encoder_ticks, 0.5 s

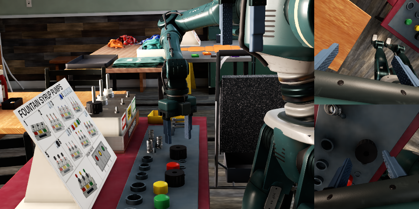R joints 66 64 -107 134 53 -72 148, 260 -230 65, 0 0 -100, -94 -34 0, 64. L joints -3 113 26 120 121 -96 38, 321 340 409, 0 0 -100, 0 -100 0, 110. Torso joints 479. Base. Camera 679 1116 499, -25 -94 -23, -96 26 -3
2796,2780,829,3577,2657,1234,3736,64,2008,3339,2342,3417,3428,961,2481,110,479,0,0,2048

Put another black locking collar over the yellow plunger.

2748,2756,815,3524,2605,1280,3733,64,2009,3339,2342,3417,3428,961,2481,110,479,0,0,2048
